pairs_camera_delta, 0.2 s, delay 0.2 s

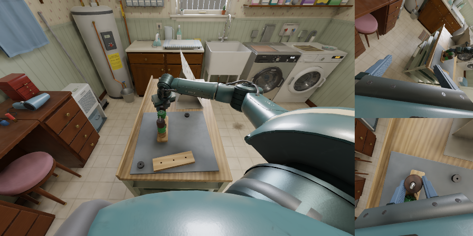R -85 -56 706, -19 42 89, 88 -34 34, 42. L -523 182 136, 0 -7 100, 89 -46 -3, 110. Base. Head -32 44. Camera 572, 0 -72 -70

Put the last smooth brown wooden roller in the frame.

R: position x=+0 y=+1 z=+0 grip=+15 | L: position x=+0 y=+0 z=+0 | base forward=+0 left=+0 turn_left=+0.0 | head pan=+0.1 tilt=+0.0
